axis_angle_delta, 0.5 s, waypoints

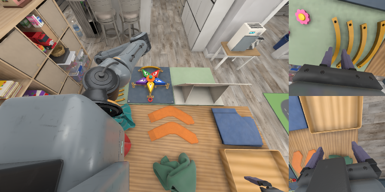R 627 -158 221, 14 2 -99, -2 -100 -2, 94. L -82 566 49, 0 0 -100, -9 -100 0, 30. Base. Head 86 63. Camera 164 63 781, 3 45 -89, 100 -7 0

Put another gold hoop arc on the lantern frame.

right position: 0.1 0.0 0.0; rotation: -0.66 -0.74 -0.14 0.1
left position: -0.1 -0.2 -3.3; rotation: -0.86 0.51 0.01 0.2
